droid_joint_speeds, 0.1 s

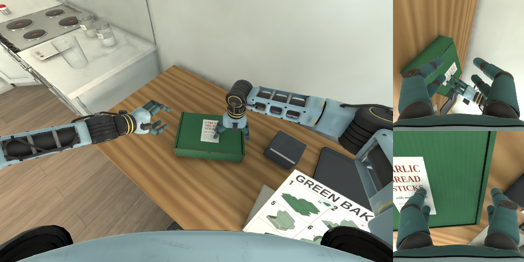R joints 73 35 -92 92 -107 83 -24, 482 -147 89, 0 -8 -100, -13 -99 8, 112, tips 19 -65 131, 19 66 131, -19 66 131, -19 -66 131. L joints 68 70 -95 124 28 -22 -123, 500 129 182, 64 -56 -53, 50 -23 84, 52, tips 19 34 131, 19 -34 131, -19 -34 131, -19 34 131. Torso joints 794. Base. Head 0 56. Camera 124 0 642, 56 0 -83, 0 -100 0

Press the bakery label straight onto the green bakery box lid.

[0.00, -0.28, 0.01, -0.18, 0.00, 0.04, 0.10, 0.00, 0.000, 0.000, 0.000, 0.000, 0.000, 0.000, 0.000, 0.000, 0.000, 0.000, 0.000, 0.000, 0.00, 0.00, 0.00, 0.01, -0.01, 0.00, 0.00, 0.53, 0.000, 0.000, 0.000, 0.000, 0.000, 0.000, 0.000, 0.000, 0.000, 0.000, 0.000, 0.000, 0.001, 0.000, 0.000, 0.00, 0.00, 0.00]
